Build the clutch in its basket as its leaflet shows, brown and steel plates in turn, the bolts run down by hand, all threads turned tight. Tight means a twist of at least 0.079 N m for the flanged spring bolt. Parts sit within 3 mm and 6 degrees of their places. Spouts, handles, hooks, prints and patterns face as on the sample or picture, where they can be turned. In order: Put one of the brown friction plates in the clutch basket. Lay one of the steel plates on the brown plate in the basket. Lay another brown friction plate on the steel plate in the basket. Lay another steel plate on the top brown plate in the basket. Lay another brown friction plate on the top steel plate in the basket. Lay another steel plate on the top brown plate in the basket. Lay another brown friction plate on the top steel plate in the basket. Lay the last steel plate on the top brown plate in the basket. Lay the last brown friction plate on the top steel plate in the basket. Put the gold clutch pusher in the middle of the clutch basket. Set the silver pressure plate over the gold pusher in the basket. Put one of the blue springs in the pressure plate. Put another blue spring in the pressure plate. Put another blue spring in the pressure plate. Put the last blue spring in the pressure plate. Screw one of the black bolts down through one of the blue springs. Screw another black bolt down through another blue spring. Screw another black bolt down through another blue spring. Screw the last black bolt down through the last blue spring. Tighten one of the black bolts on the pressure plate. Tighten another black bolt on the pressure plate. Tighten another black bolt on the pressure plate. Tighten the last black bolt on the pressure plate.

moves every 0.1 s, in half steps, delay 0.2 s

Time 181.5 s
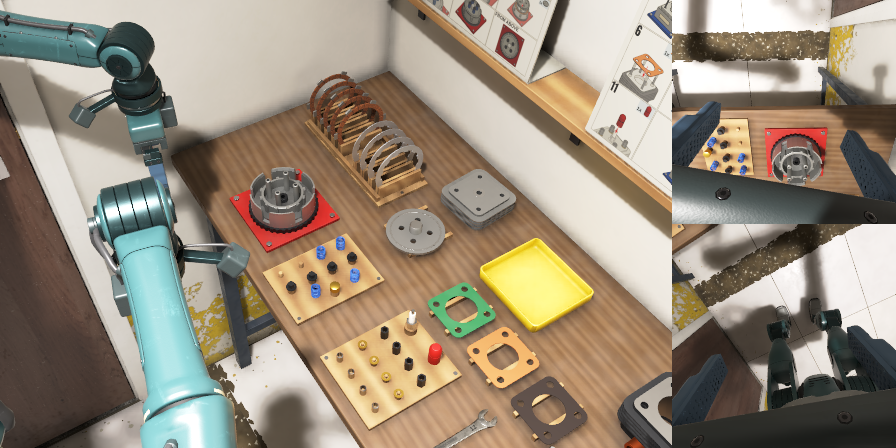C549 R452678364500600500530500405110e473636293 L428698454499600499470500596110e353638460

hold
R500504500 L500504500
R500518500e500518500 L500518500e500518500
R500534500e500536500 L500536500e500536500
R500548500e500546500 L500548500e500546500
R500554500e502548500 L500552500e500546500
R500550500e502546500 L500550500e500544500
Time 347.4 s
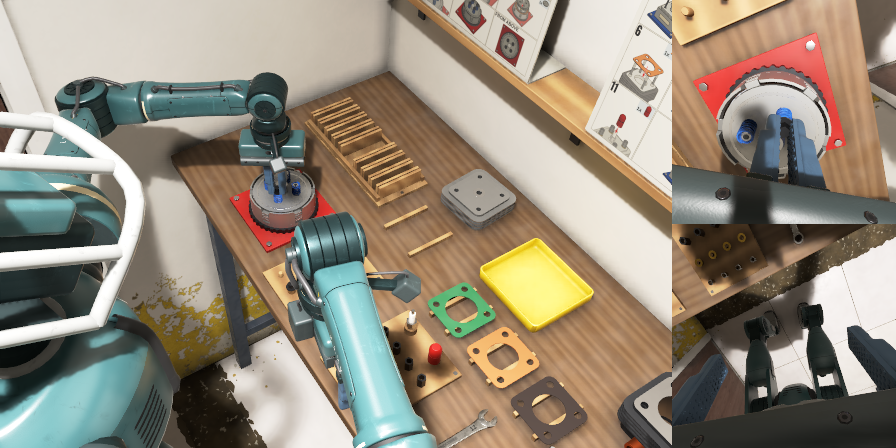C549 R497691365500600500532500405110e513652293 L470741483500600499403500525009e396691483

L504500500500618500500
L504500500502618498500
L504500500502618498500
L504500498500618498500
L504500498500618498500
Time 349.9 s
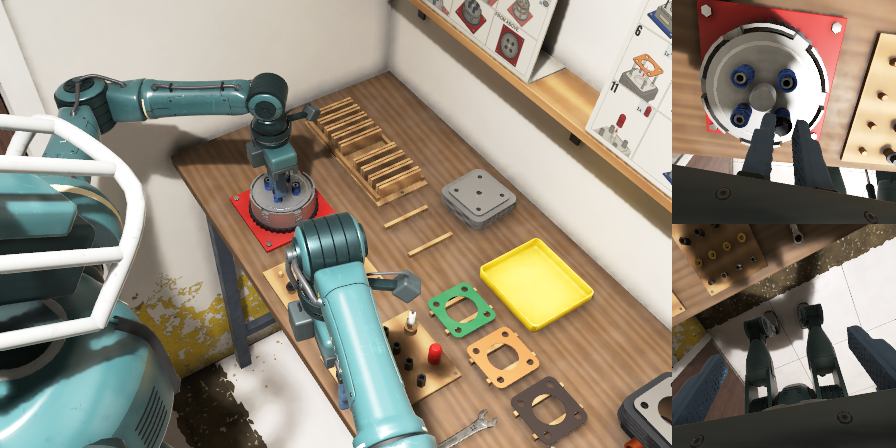C549 R497691364500600500532500405110e513652293 L471741483501600499542499409017e396690483

L498500500500456500500
L500498500500416500500
L500500500498398500500
L500500500498394500500
L500500500498394500500
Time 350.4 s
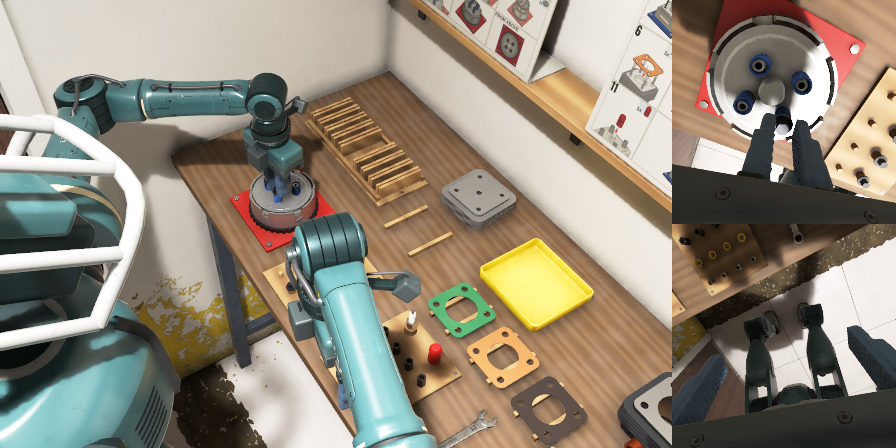C549 R497691365500600500532500405110e513652293 L471741483501600499581499441017e395690483

L500500500500394502500
L500500500500394502500
L500500500498394500500
L500500500498394500500
L500500500500394500500e502496500
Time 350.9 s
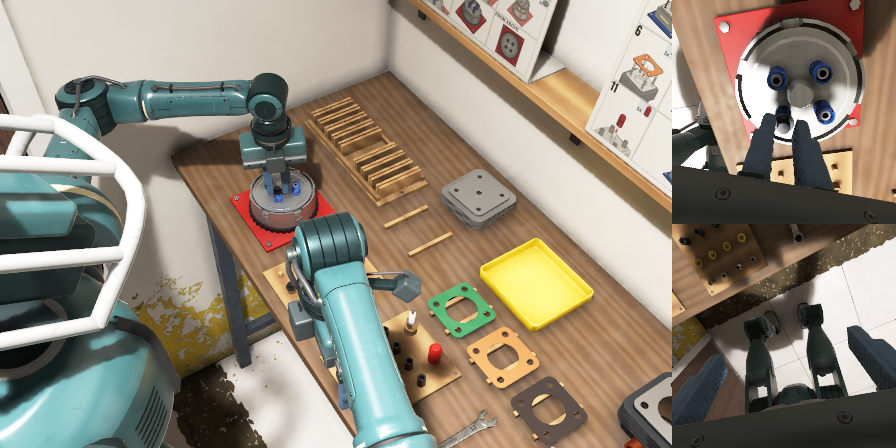C549 R497691365500600500532500405110e513652293 L471741483500600499597500526017e396691483

L500500500500394500500
L500500500498396500500
L500500500498396500500
L502500500498394500500
L500500500500394500500
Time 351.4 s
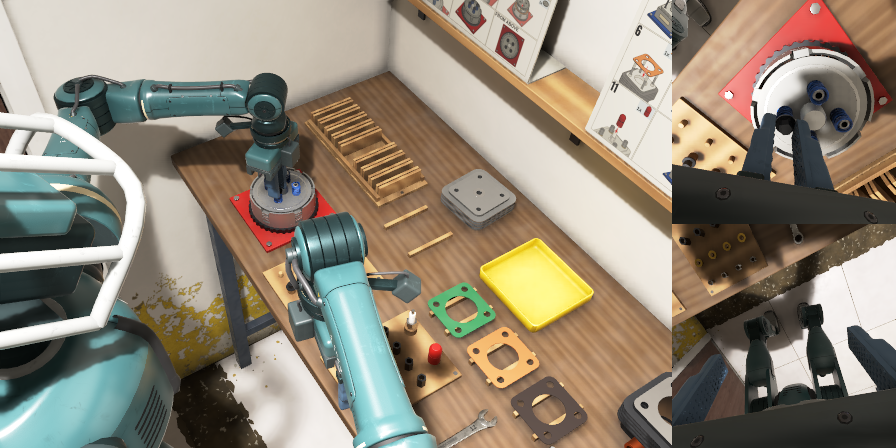C549 R497691365500600500532500405110e513652293 L471741483501600499533501594017e395690483

L500500500500402502483
L500500500498438500500
L500500500498476500500
hold
L500500496500510500500
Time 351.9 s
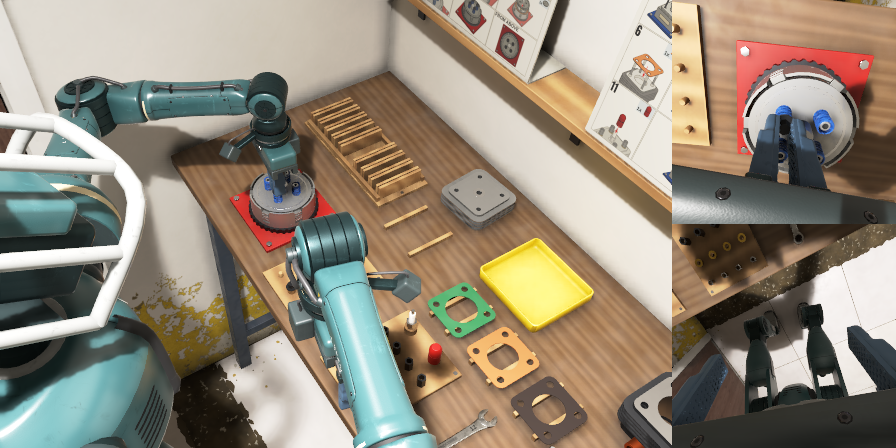C549 R497691365500600500532500405110e513652293 L471741483501600499458501591009e396691483

L500500496500550500500
L500500496500594500500
L500500498500616500500
L500500498500622500500
L500500498502622500500
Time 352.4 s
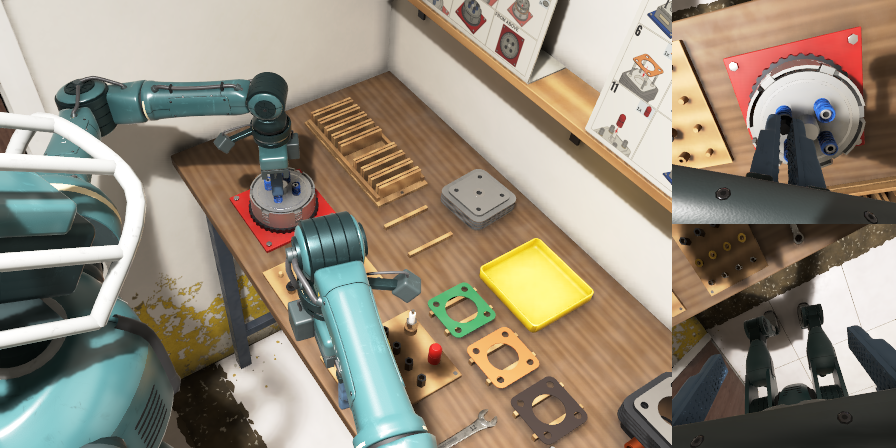C549 R497691365500600500532500405110e513652293 L471741483501600499512501599009e396691483

L500500498502620500500
L500500498502620500500
L500500498500620500500
L502500498500618498500
L502500498500614498500e498488502
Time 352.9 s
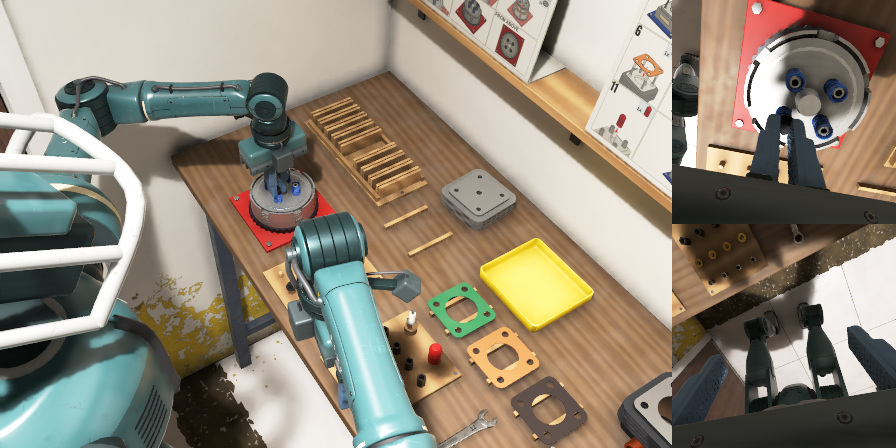C549 R497691365500600500532500405110e513652293 L471741483500600500590500543009e396691483

L502500498500598498500
L502500498500576498500
L502500498500552498500
L502500500500534500500
L502500500500518500500
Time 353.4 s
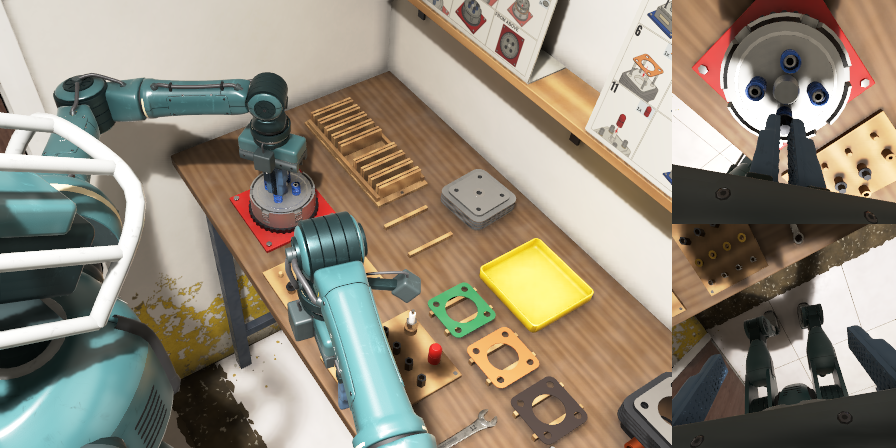C549 R497691365500600500532500405110e513652293 L470741483500600499589499455009e395690483

L504500500500508498500
hold
hold
L504500500500500498510
L504500500500500498507
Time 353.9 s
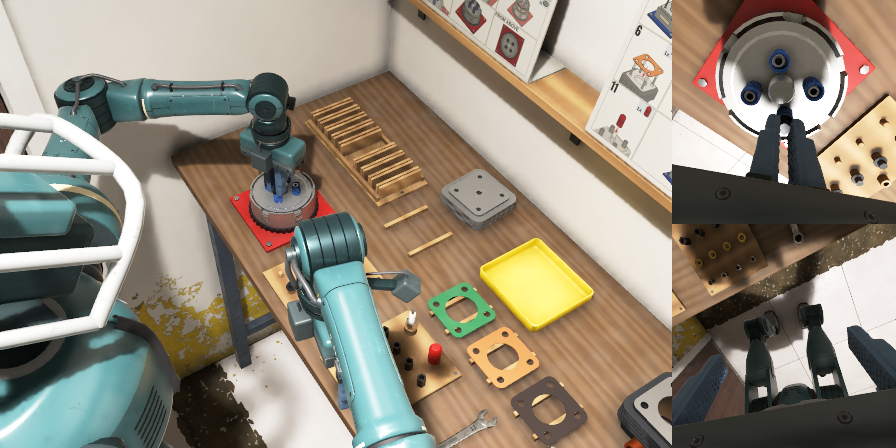C549 R497691365500600500532500405110e513652293 L470741483500600499585500448009e396690483

hold
L498500500
L498498500
L500486500500498500500
L500472498500494500506
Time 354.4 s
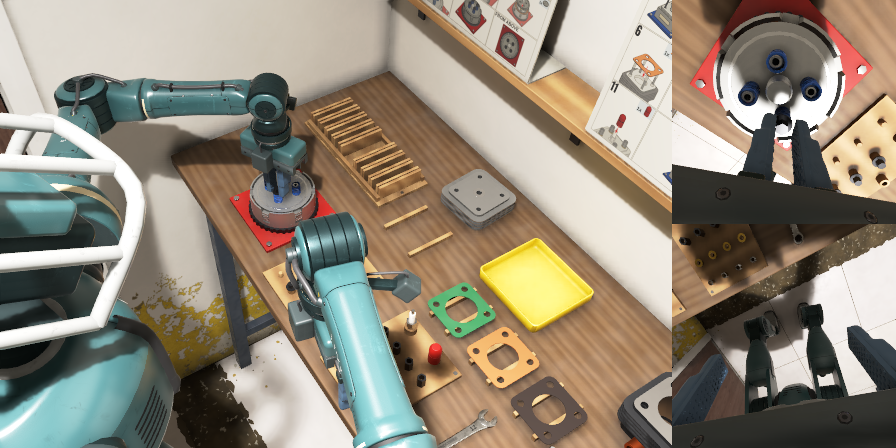C549 R497691365500600500532500405110e513652293 L471741483501600499585499447016e396690483

L501472486500476500500
L505480474500454500500
L508492463500434500500
L509498455500420500500
L507500450498414500500
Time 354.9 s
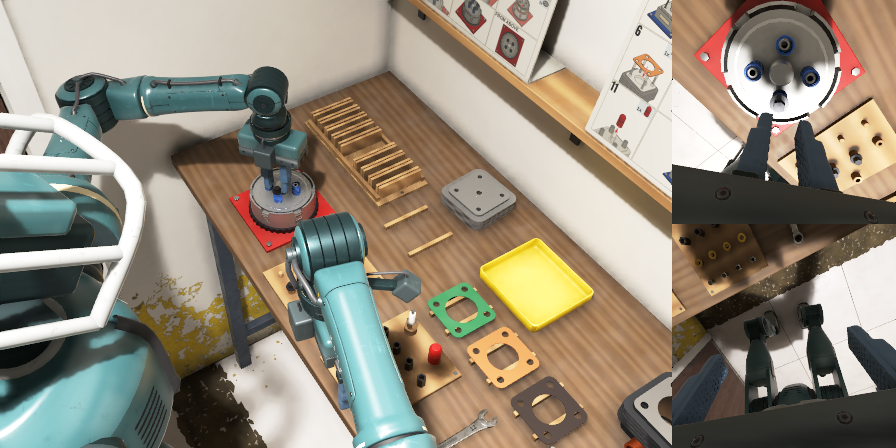C549 R497691365500600500532500405110e513652293 L471735479501600500595499470022e397689483

L507500450498412500500
L507500450498412500500
L509500451498412502500
L509504451498412502500
L509508451500410500500
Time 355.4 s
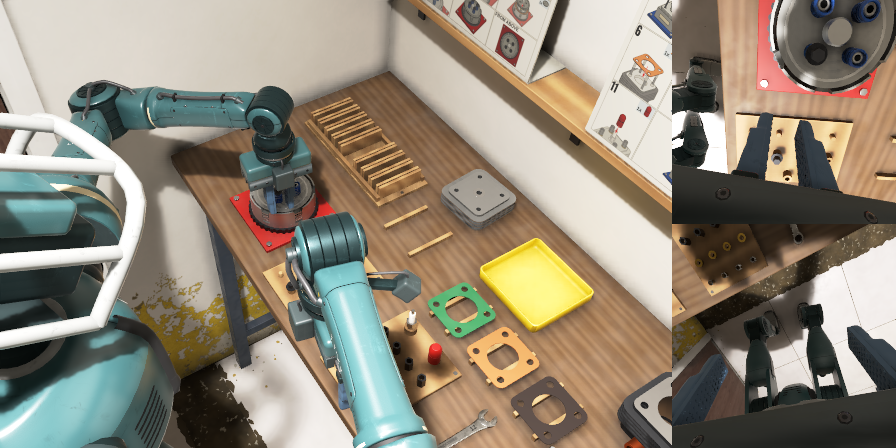C549 R497691365500600500532500405110e513652293 L473735466501600500588500547022e401693483

L507514452500410500500
L507518450498412500500
L509520451498412500500
L509522451498410500500
L507524452498414502500
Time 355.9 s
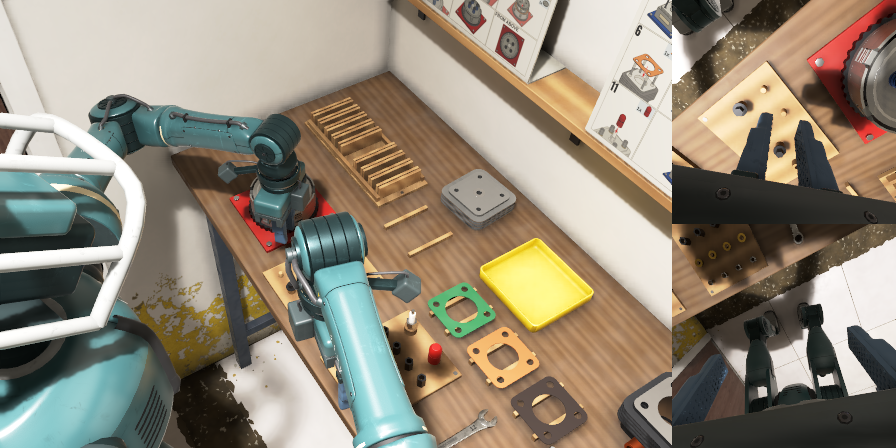C549 R497691365500600500532500405110e513652293 L476738452500600500526500597022e408699482

L507526454498420502500
L506530462500432500500e519522490
L505536472500448500500
L503536486500472500500
L500532496500490500500
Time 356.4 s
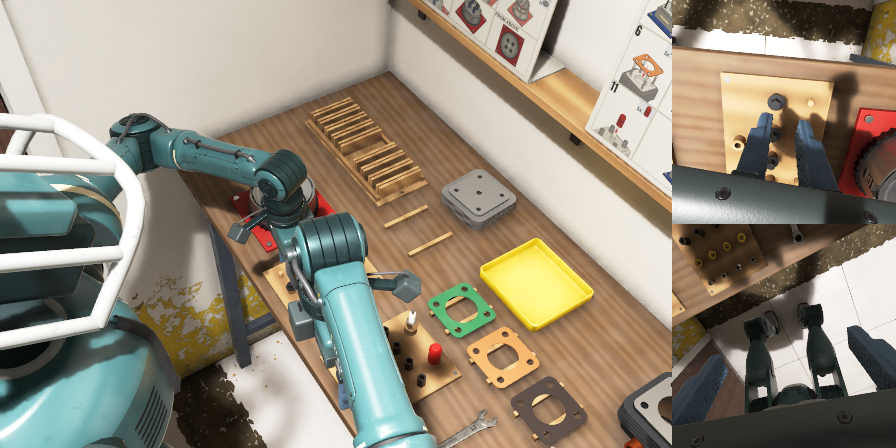C549 R497691365500600500532500405110e513652293 L477746441500600499456500590022e414707479

L500518500
hold
hold
L500508498
L501516494498498500500
L500520496
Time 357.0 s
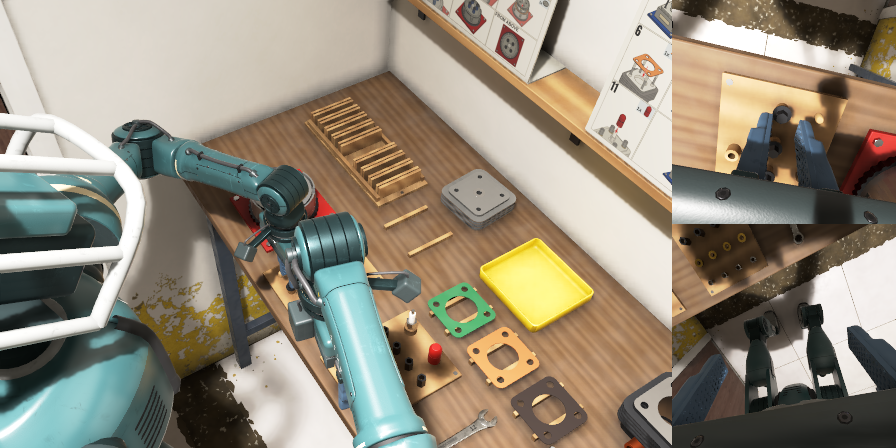C549 R497691365500600500532500405110e513652293 L478751440500600499449500586022e414709478

L500518498500500500478
L500512500
hold
hold
hold
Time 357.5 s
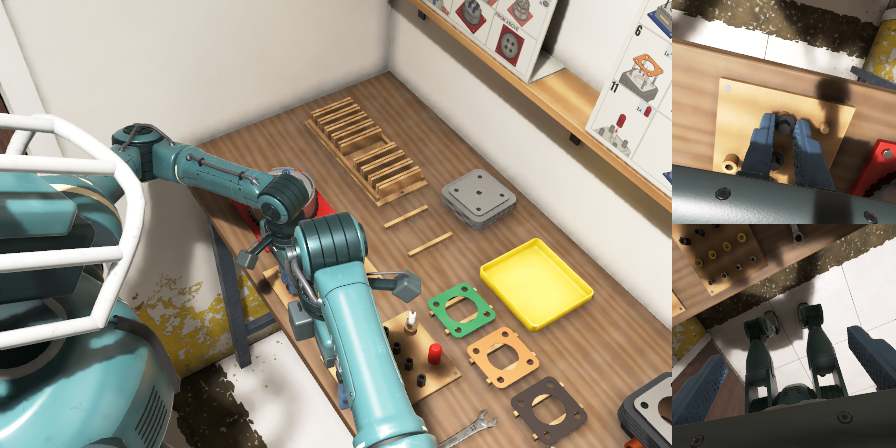C549 R497691365500600500532500405110e513652293 L478755439500600499449501586013e414711477

hold
L500498500
L500484500
L500466500500498500500
L500448502500496500500
L499434508500490500500e509466511
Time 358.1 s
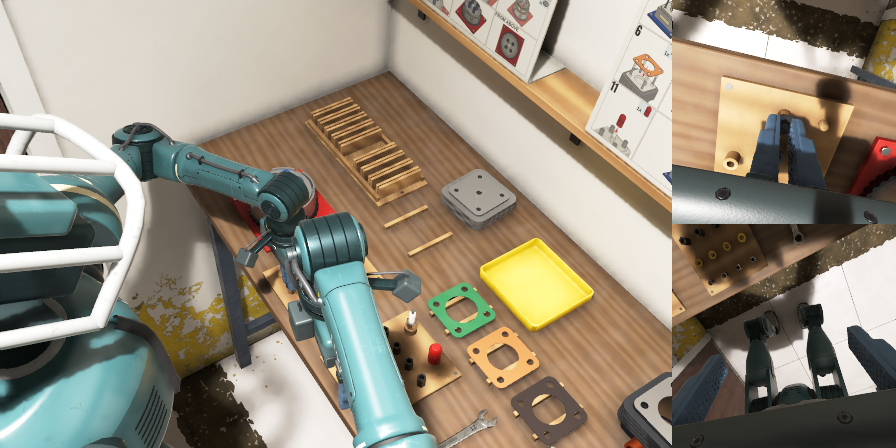C549 R497691365500600500532500405110e513652293 L478753439500600499448501586009e414710477

L499436528500470500500e496454518
L497446550500448500500e482458516
L495456570500428502500
L494460582500416502500
L494464584500412500500
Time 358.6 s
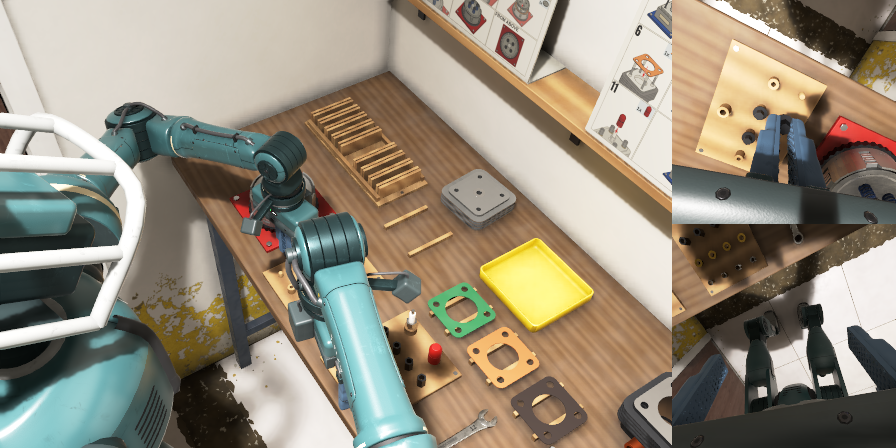C549 R497691365500600500532500405110e513652293 L477737447500600499426501567009e414702480

L494468584500410500500
L493478586500410500500
L493486586502410500500
L493494586502410502500
L493500586500410502500
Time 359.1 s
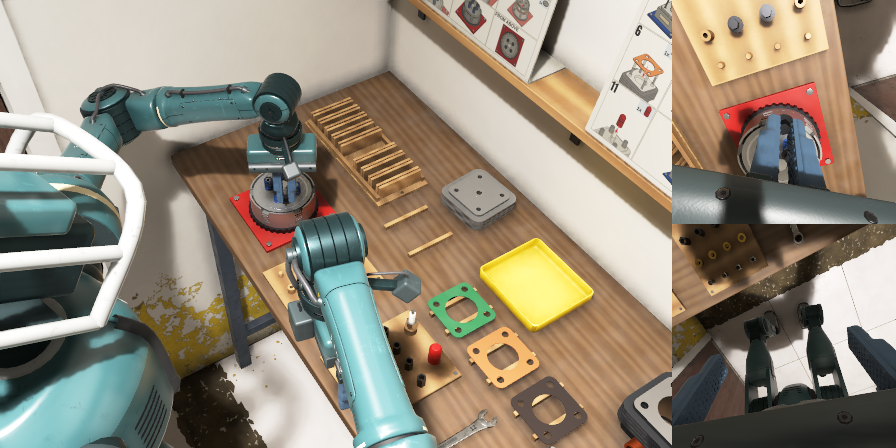C549 R497691365500600500532500405110e513652293 L476729470500600499400500490009e405695483

L494502584500412500500
L494502578502418500500
L494512562502434500500
L495524546502450500500
L497534526502472500500
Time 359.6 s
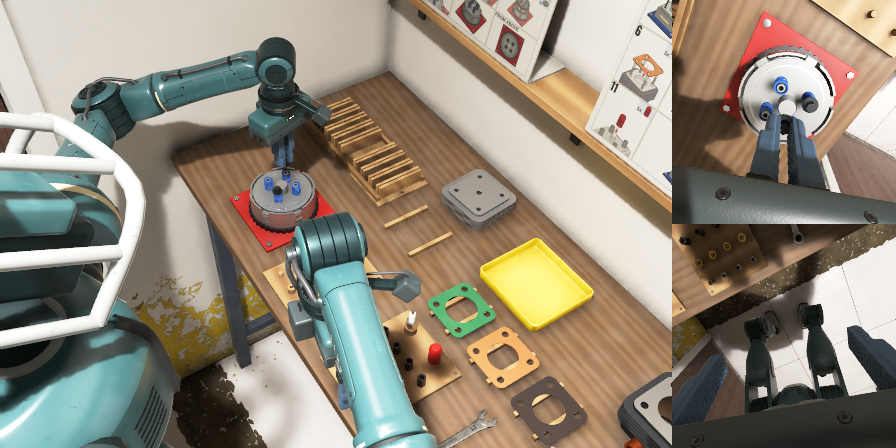C549 R497691365500600500532500405110e513652293 L474729492500600499438499422009e402693483

L501536508
L502526500500500500500
L500514498
hold
hold
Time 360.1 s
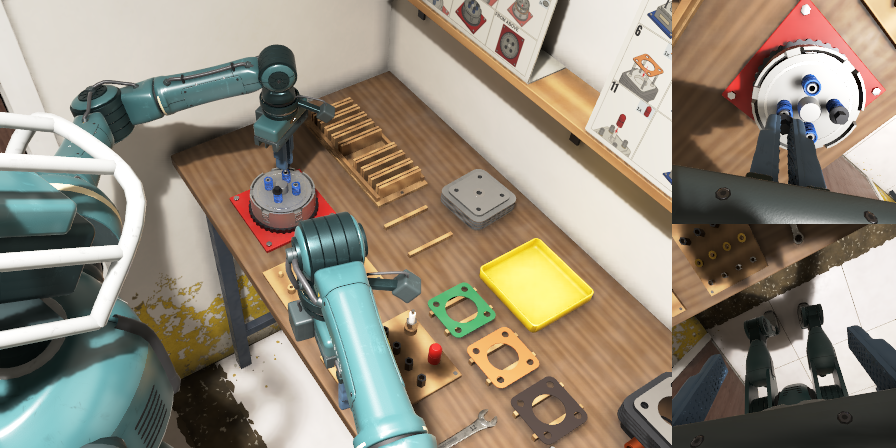C549 R497691365500600500532500405110e513652293 L474737496500600499452499412009e401694483

L500500500
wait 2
L500502502
L500504502502500498500
L500506500
L500508500
L500510500
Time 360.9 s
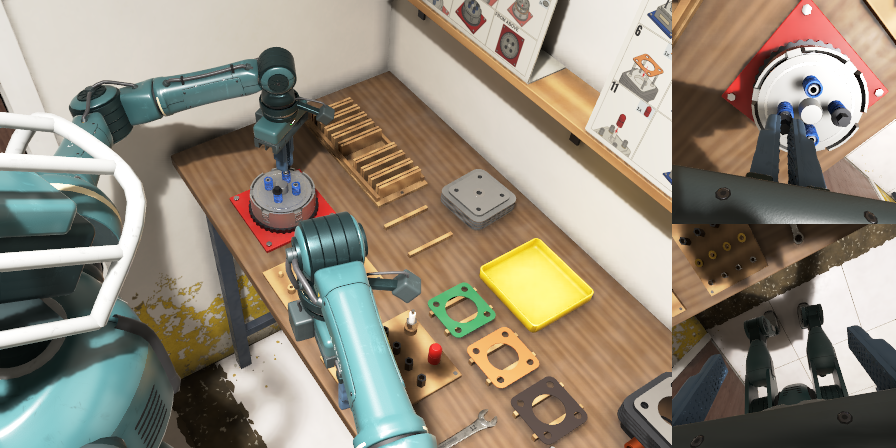C549 R497691365500600500532500405110e513652293 L474738496500600500452500412009e401694483

L500510500
L500506500
hold
hold
L500504500500548500500e498492502
L500504500500596500500
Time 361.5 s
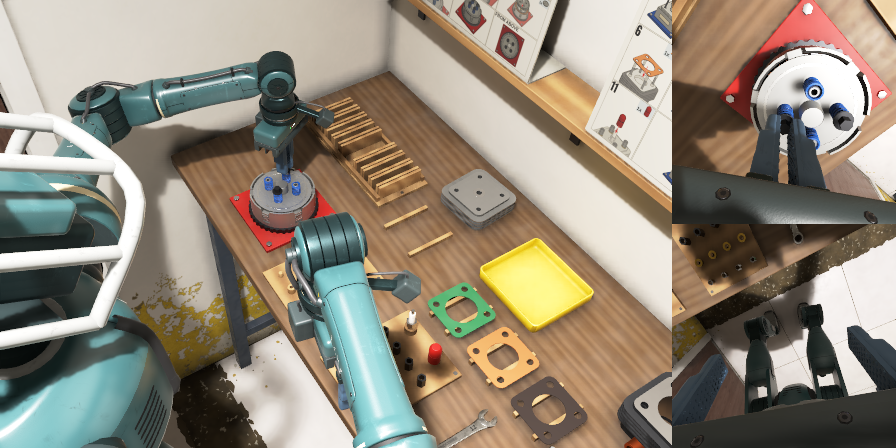C549 R497691364500600500532500405110e513652293 L474739496500600500452500412009e400695483

L500504500500616500500
L500504500502616500500
L500504500502618500500
L500504500502618502500
L500504500502618502500
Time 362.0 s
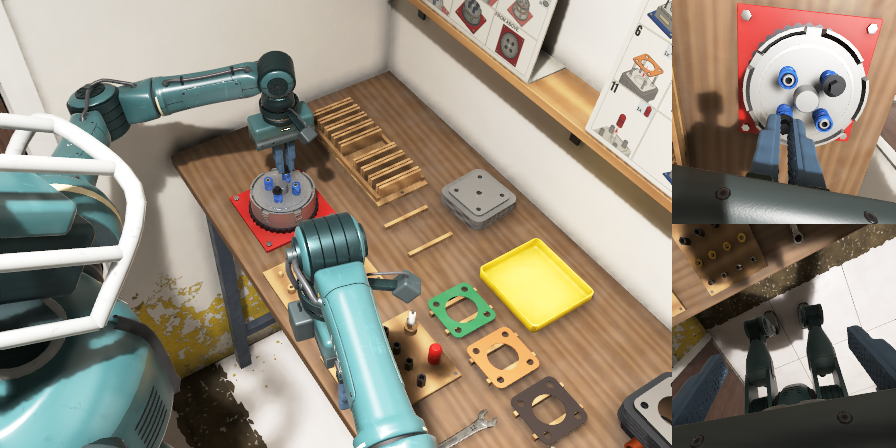C549 R497691364500600500532500405110e513652293 L474740496501600500402501480009e400693483

L498504500500618502500
L498504500500618502500
L498504500502616502500
L498504500502616500500
L498504500500618502500
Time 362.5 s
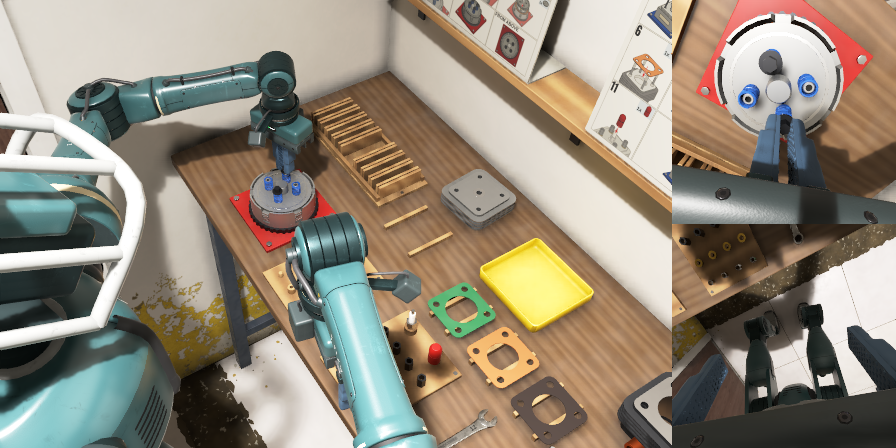C549 R497691364500600500532500405110e513652293 L474740496501600500437501577009e400693483

L498504500502618502500
L498504502502618502500
L498504502502618502500e500490502
L498504502502618502500
L498504502502618500500
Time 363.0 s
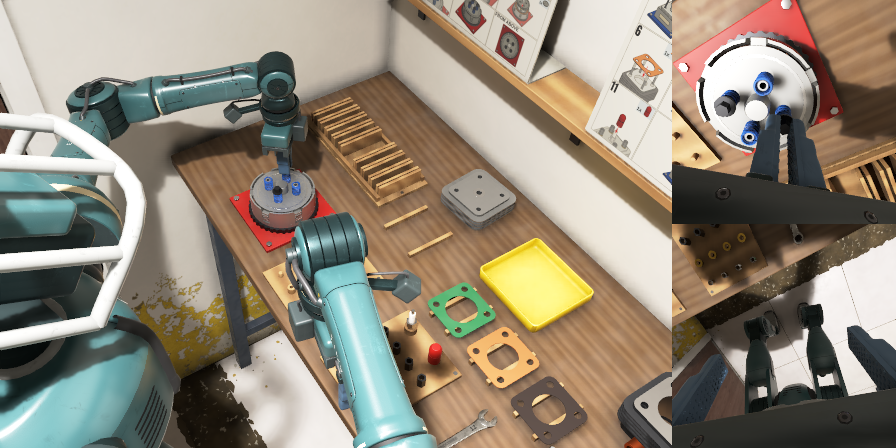C549 R497691364500600500532500405110e513652293 L474740496501600500528500596009e400693483

L498504502502616500500
L498504502502616502500
L498504502502616502500
L500504502502618500500
L500504502502618500500
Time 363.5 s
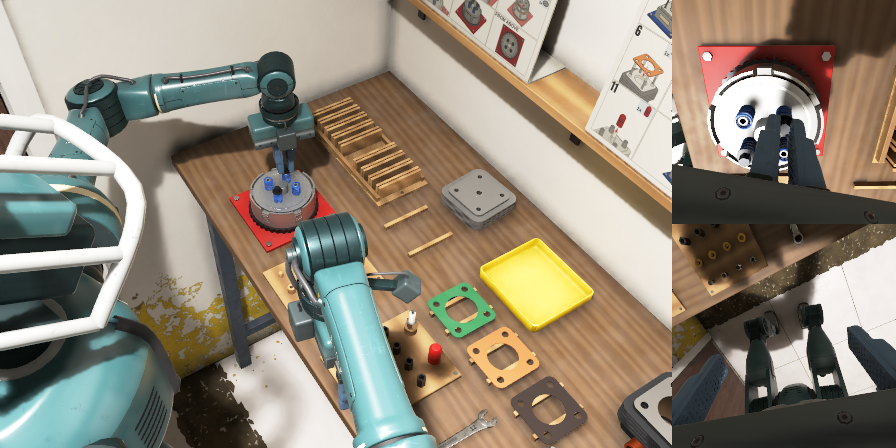C549 R497691364500600500532500405110e513652293 L474740496501600500599499510009e400691483

L500504502502616500500
L500504502502608500500
L500502502502570500500
hold
hold
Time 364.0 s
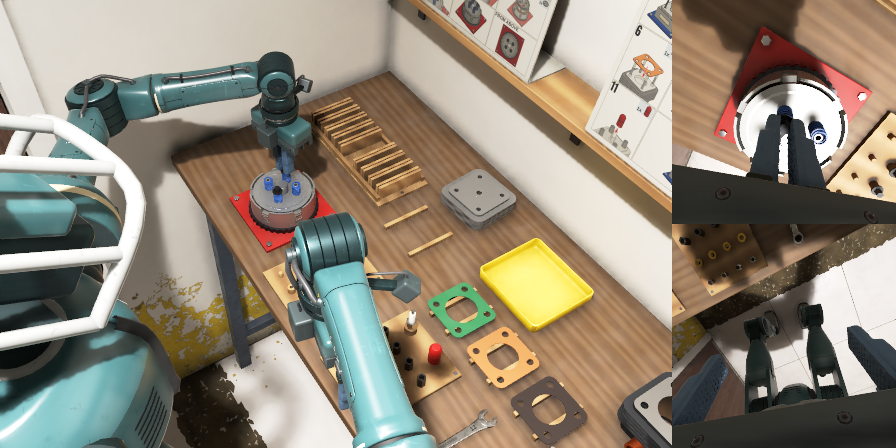C549 R497691364500600500532500405110e513652293 L474740496501600500561499421009e400691483

L500502502500500500500
hold
L500502502500500500510
L500502502500500500508
L500500502500492500500
L500496500500452500500
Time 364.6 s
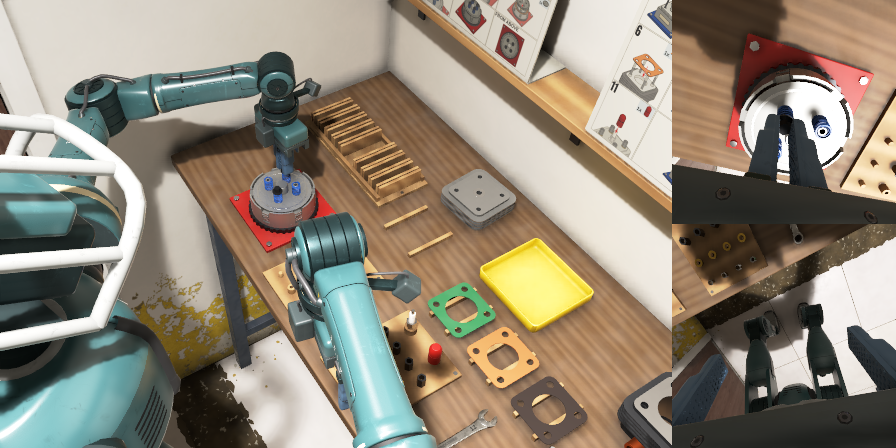C549 R497691365500600500532500405110e513652293 L474740496501600500557499418017e400691483

L500496498500408500500
L500500498500388500500
L500500500498384500500
L500500500498382500500e500498500
L500500500500382500500
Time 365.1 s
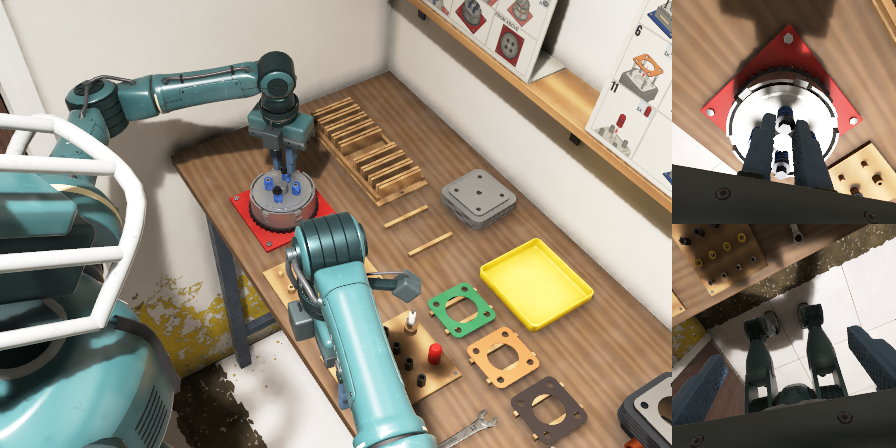C549 R497691365500600500532500405110e513652293 L474740496500600500598500482017e400692483

L500500500500382500500
L500500500500382500500
L500500500500382498500
L500500500498382498500
L500500500498382500500
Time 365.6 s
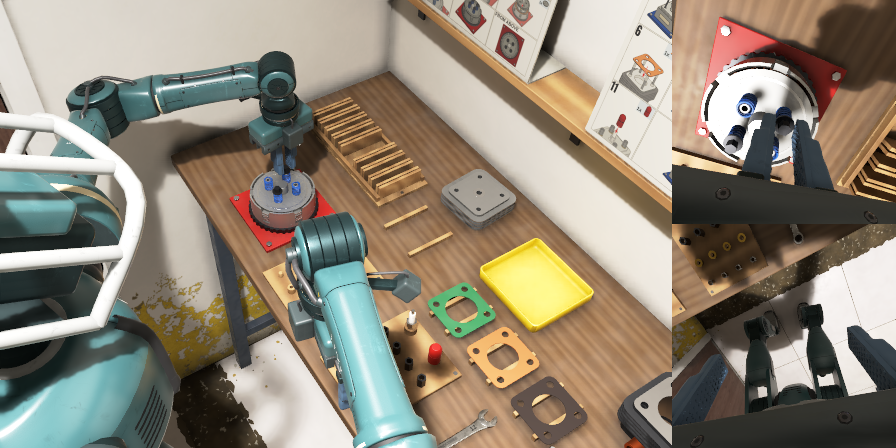C549 R497691365500600500532500405110e513652293 L474739496500600500570500572017e400692483

L500500500498382500500
L500500500498384500500e498498500
L500500500498384500500
L500500500500382500500
L500500500500382500500
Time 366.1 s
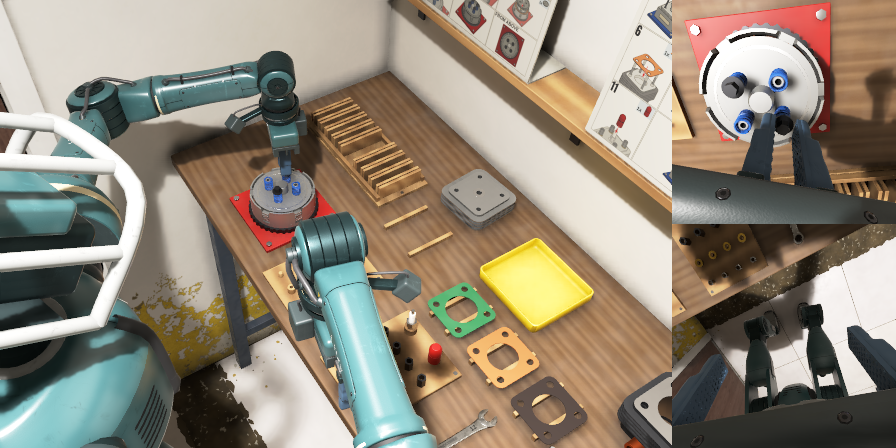C549 R497691365500600500532500405110e513652293 L474739496501600500469500595017e400693483

L500500500498382500500
L500500500498382498500
L500500500500382498500e498494502
L500500500500382500500
L500500500498382500500
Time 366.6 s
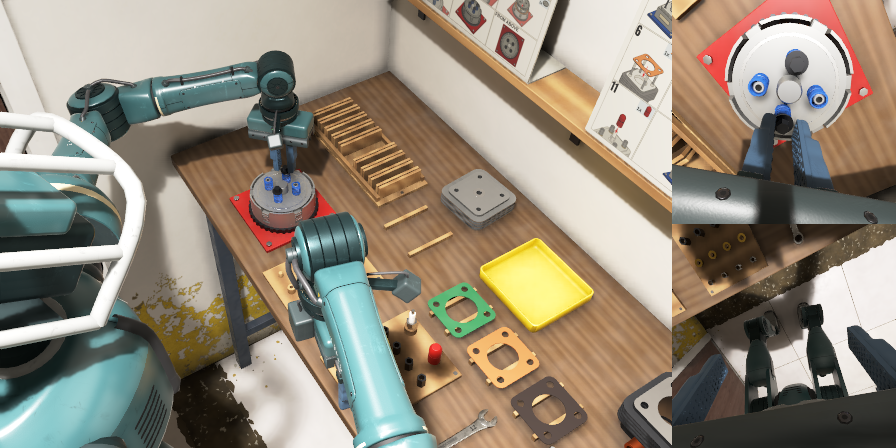C549 R497691365500600500532500405110e513652293 L474739496501600500401501516017e400693483

L500500500498384500500
L500500500500384500500
L500500500500390500483
L500500500500430500500
L500500500500474500500
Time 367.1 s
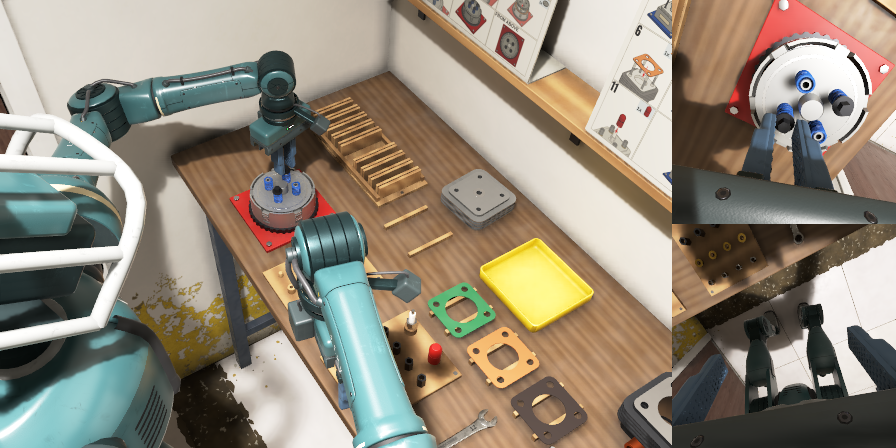C549 R497691365500600500532500405110e513652293 L474739496500600500440500420017e400694483

hold
L500500500500508500500
L500500500500550500500
L500500500500592500500
L500500500500612500500
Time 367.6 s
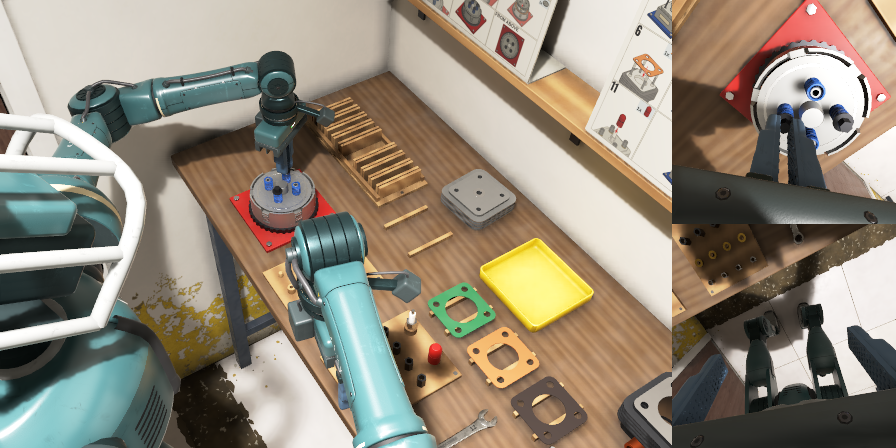C549 R497691365500600500532500405110e513652293 L474739496500600500452500412009e400694483

L500500500500618500500
L500500500502618500500
L500500500502618500500
L500500498502618500500
L498500498500618502500
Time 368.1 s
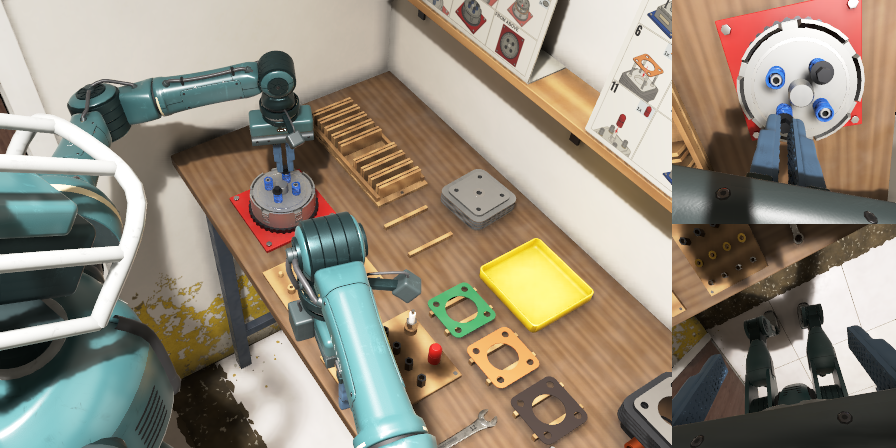C549 R497691365500600500532500405110e513652293 L474739496501600500400501509009e400694483

L498500500500618502500e500488502
L498500500502618502500
L498500500502618500500
L498500500502618502500
L498500500502616502500
